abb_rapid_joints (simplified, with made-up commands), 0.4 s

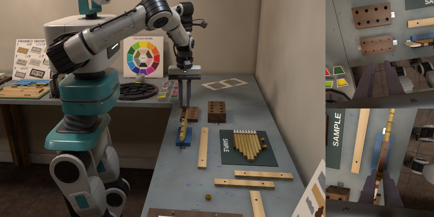R joints 116 -7 -124 86 -57 59 165, 411 62 139, 0 0 -100, -100 -1 0, 16. L joints 94 59 -77 113 -82 104 -127, 408 269 249, 0 0 -100, -4 -100 0, 24. Torso joints 394. Base. Camera 447 -1201 628, -9 92 -37, 100 9 -3
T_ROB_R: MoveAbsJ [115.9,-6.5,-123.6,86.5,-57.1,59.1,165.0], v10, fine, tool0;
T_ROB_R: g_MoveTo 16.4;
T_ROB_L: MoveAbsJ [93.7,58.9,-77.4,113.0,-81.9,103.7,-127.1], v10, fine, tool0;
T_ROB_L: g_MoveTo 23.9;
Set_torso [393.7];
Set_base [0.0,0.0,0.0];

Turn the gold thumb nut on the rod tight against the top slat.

T_ROB_R: MoveAbsJ [113.9,-5.3,-121.3,86.5,-60.2,61.2,148.7], v30, fine, tool0;
T_ROB_R: g_MoveTo 27.4;
Set_base [0.1,0.0,0.0];
